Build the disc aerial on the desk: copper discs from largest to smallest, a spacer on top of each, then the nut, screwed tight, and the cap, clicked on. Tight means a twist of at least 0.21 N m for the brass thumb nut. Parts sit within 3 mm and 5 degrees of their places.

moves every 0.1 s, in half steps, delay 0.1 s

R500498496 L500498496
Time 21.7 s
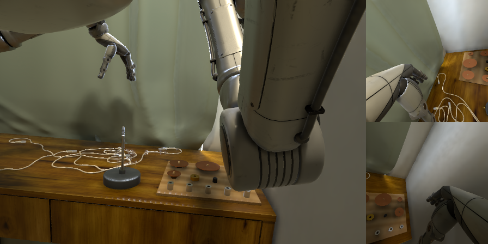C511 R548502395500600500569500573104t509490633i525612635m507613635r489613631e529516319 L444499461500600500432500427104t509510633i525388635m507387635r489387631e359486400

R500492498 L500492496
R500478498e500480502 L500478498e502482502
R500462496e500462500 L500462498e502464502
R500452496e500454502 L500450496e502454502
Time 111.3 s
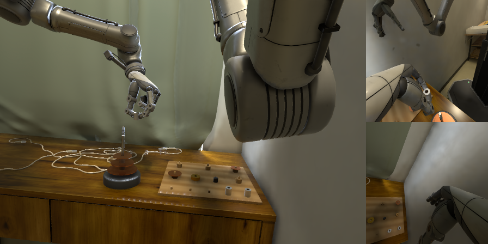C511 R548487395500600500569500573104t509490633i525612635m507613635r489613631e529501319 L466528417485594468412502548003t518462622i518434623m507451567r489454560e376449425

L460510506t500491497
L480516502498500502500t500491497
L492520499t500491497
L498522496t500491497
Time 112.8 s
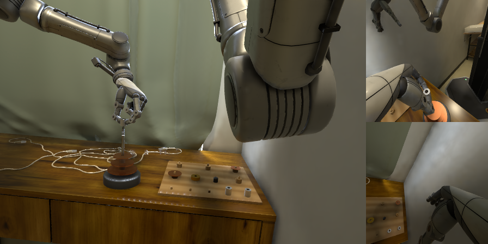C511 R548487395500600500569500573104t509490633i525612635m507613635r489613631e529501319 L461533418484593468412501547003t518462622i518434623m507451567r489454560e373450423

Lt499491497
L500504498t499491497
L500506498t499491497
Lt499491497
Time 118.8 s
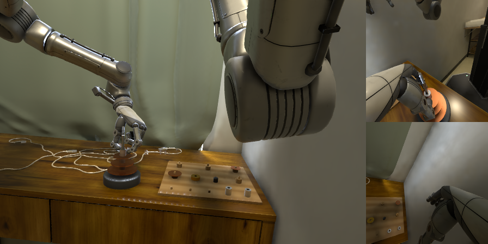C511 R548487395500600500569500573104t509490633i525612635m507613635r489613631e529501319 L461552418484593468412501547018t516473622i517425623m507453577r489456569e378462421

L502408502t498510503i499490503
L508396503
L516398505m500500501
L547428514504500498500
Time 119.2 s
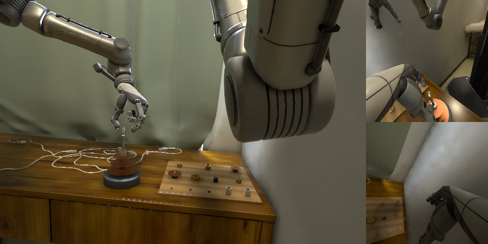C511 R548487395500600500569500573104t509490633i525612635m507613635r489613631e529501319 L463532419484594469412501548032t514483625i516415626m507453580r489456571e375450424

L582468523508500495500t500501500e553514525
L601496527511500493500e571536526
L603512527511500493500e574546519
L592536522511498493500e575554511
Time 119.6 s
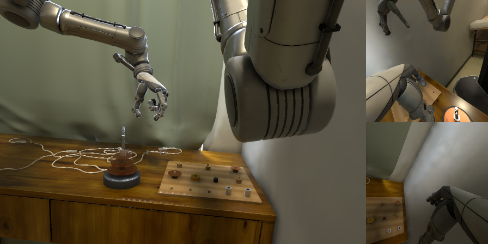C511 R548487395500600500569500573104t509490633i525612635m507613635r489613631e529501319 L482529426488596475412502548033t514484625i516415626m507453580r489456571e388456429

L580558519509498493500
L566576516509500493500
L557588513510500495500
L549596510508500495500
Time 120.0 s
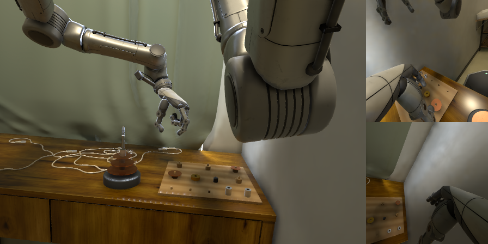C511 R548487395500600500569500573104t509490633i525612635m507613635r489613631e529501319 L498545430492598480412502547033t514484625i516415626m507453580r489456571e403469428

L541594508508500495500
L525578506
L508556501
L500530498
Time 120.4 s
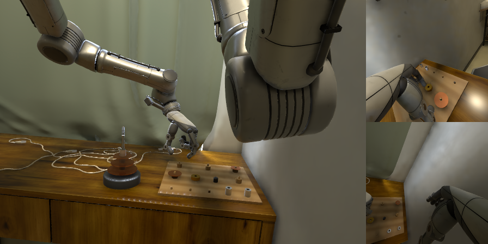C511 R548487395500600500569500573104t509490633i525612635m507613635r489613631e529501319 L504562432493598483412503548033t514484625i516415626m507453580r489456571e413478424

L498510496
L500500496
hold
hold
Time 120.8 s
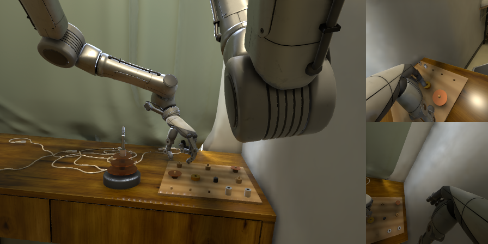C511 R548487395500600500569500573104t509490633i525612635m507613635r489613631e529501319 L504564432494598483412502548033t514484625i516415626m507453580r489456571e413479424

hold
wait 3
L492508483
L485520471
L483526471
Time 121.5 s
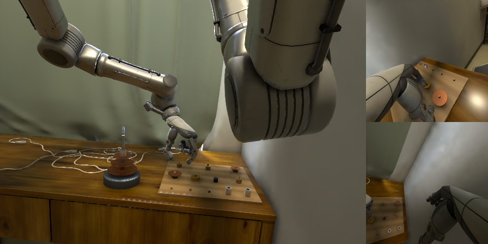C511 R548487395500600500569500573104t509490633i525612635m507613635r489613631e529501319 L503565430494598484412502548033t514484625i516415626m507453580r489456571e411480423

L490526479
L495528488
L499526494
L500514498
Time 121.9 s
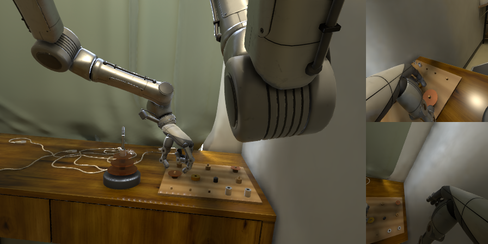C511 R548487395500600500569500573104t509490633i525612635m507613635r489613631e529501319 L501571427494598483412502548033t514484625i516415626m507453580r489456571e412484420

hold
hold
Lt500498498i500501498
Lt501495497i500505497
Lt501496498
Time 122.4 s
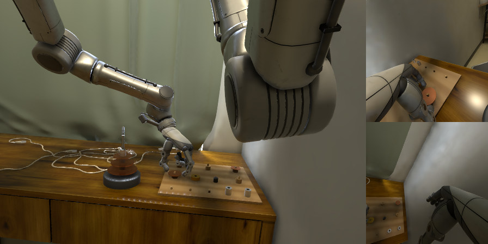C511 R548487395500600500569500573104t509490633i525612635m507613635r489613631e529501319 L501573427494598484412502548030t514481623i516417624m507453580r489456571e412484420

Li500504499
Lt500499500i500505500
Lt500498500
Li500505500
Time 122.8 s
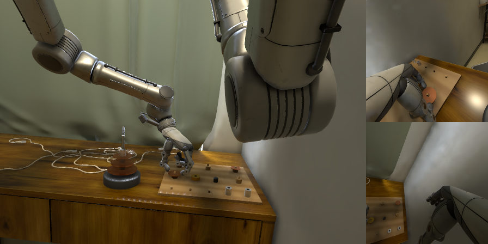C511 R548487395500600500569500573104t509490633i525612635m507613635r489613631e529501319 L501573427494598484412502548024t515479622i517423624m507453580r489456571e412484420

Lt501498500i501505500
Lt501496500i501505500
Lt501495500i500500499
Lt500498500i500502499
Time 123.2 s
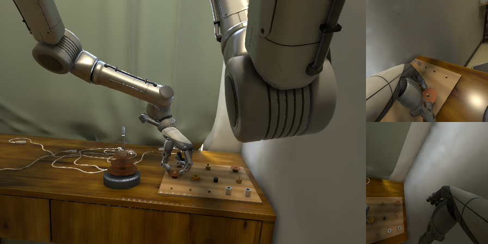C511 R548487395500600500569500573104t509490633i525612635m507613635r489613631e529501319 L501573427494598484412502548022t515477623i517425624m507453580r489456571e412484420

Lt500496499i500506498m500500498r500500499
Lt500494498i501510497m500500496r500500497
Lt500493498
Lt501492498i502510497m500500497r500500497
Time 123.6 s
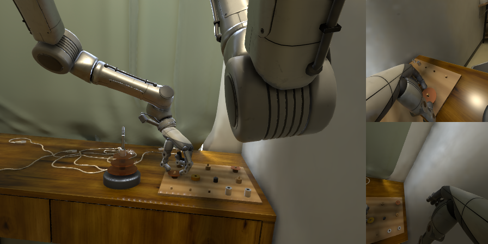C511 R548487395500600500569500573104t509490633i525612635m507613635r489613631e529501319 L501573427494598484412502548022t515477622i517425624m507453577r489456569e412484420

L500492498t501492498m500500497r500500497
L500484498t501492498m500500497r500500497e499490510
L500474498t500492498m500500497r500500497
L500466496t500492499m500500497r500499497
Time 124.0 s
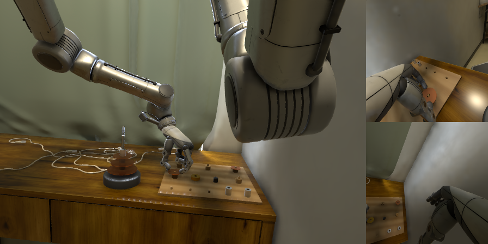C511 R548487395500600500569500573104t509490633i525612635m507613635r489613631e529501319 L501570427494598484412502548022t515477622i518425624m507453573r489456565e411482422

L500464496
L500468498t501491498i501509497m500500497r500499497
L500480498
hold
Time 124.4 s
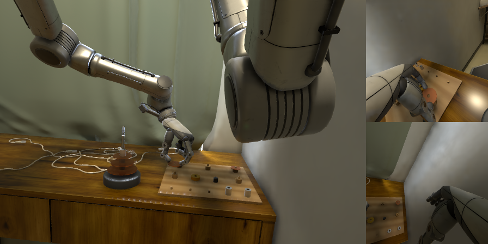C511 R548487395500600500569500573104t509490633i525612635m507613635r489613631e529501319 L501564427494598484412502548022t515478623i518426624m507453570r489455561e409479423

Lt501491498m500499498r500499499
hold
L498494496
L491478495
L483460494
